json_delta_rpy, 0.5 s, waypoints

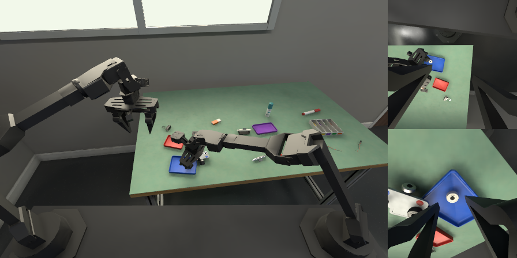R 366 18 43, 14 22 -97, -84 54 0, 43. L 300 171 315, -4 -6 -100, 13 99 -7, 66. Camera -124 0 712, 73 0 -68, 0 -100 0

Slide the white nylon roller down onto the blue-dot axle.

{"right": {"position": {"x": 6.4, "y": 3.2, "z": -7.6}, "rotation": {"roll": 1.2, "pitch": -0.3, "yaw": -0.5}, "grip": 0.55}, "left": {"position": {"x": 0.0, "y": 0.0, "z": 0.2}}}
